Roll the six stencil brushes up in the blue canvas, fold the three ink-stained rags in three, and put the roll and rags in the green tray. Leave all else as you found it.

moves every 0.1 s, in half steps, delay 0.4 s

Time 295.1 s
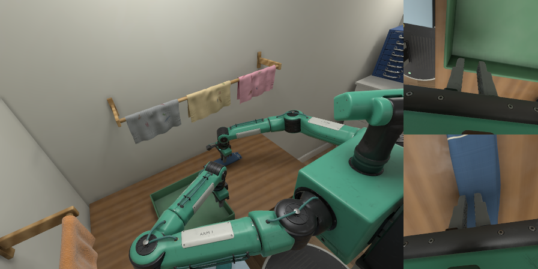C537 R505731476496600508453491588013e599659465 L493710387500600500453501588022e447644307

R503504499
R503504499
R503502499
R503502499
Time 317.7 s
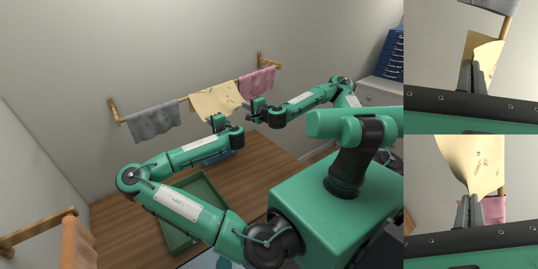C537 R535625463454520587490402518002e641616461 L490626439454521587490402518002e433617350

R526488462469500485500 L527486462470498484500
R526490462470500484500 L526490462470500484500e512476502
R526492460470500484500e505468487 L526492460470500484500e512466491
R526492457470500484500e514458478 L527494458469500485500e514456487
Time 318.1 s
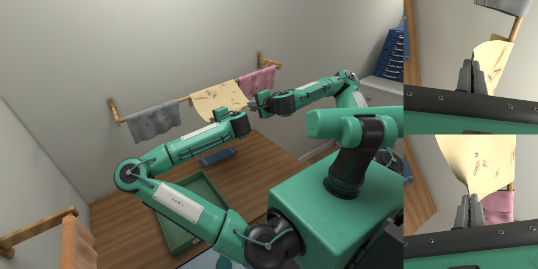C537 R541622455458545579479411539002e642610458 L495622431458545579479411540002e435610350

R528492456470500484500e517456477 L528492456469500485500e516454484
R531494455470500484500e514462478 L528494456470500484500e515458481
R530496457470500484500e510476485 L528498456472500485500e515462481
R528502456472500485500e509480487 L528502456472500485500e514468483
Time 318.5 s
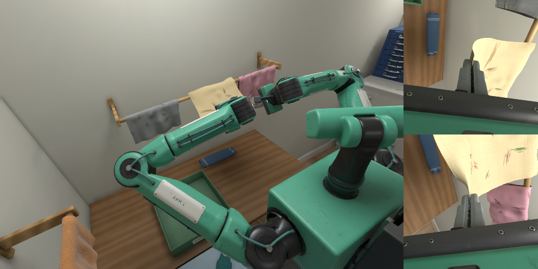C537 R545621448464564568470423556002e643605456 L500621424464564568470423557002e437605349

R526508457475500487500e513478484 L527508458474500486500e508482493
R525512459479500489500e510488490 L526512460477500488500e505496503
R519512469482500490500e503500499 L519512469484500491500
R512508482489500494500 L511508479489500494500
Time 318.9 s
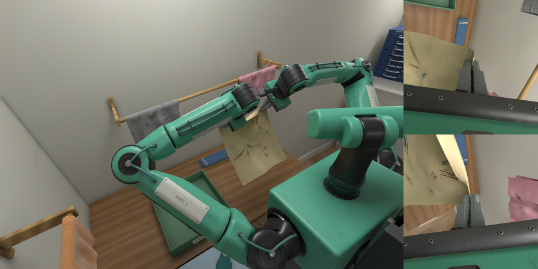C537 R552620438473581551461442572002e646597452 L506620414472581552462442572002e441595345

R506504489495500497500 L506504489
hold
L502498496
hold
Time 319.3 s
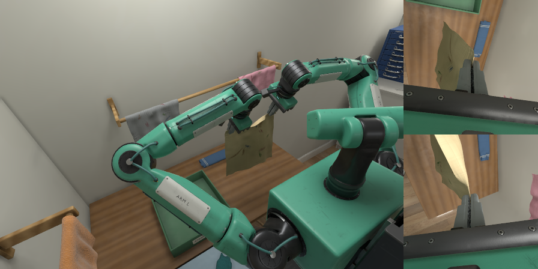C537 R557622431480590538457457579002e648594449 L511622407480590538457457580002e442592344

R501498498
hold
hold
hold
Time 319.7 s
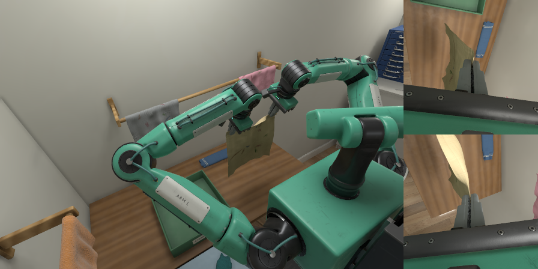C537 R557623430481591537457458580002e648594449 L512622406480591537457458580002e443592344

hold
hold
hold
hold
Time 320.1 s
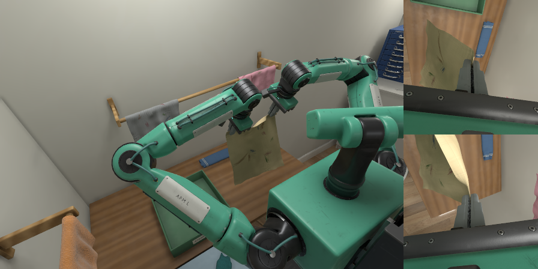C537 R557623431481591538457458580002e648594449 L512622406480591537457458580002e443592344

hold
hold
hold
hold
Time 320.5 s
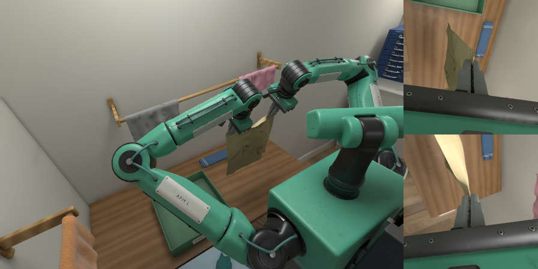C537 R557623431481591538457458580002e648594449 L512622406480591537457458580002e443592344

hold
hold
hold
hold
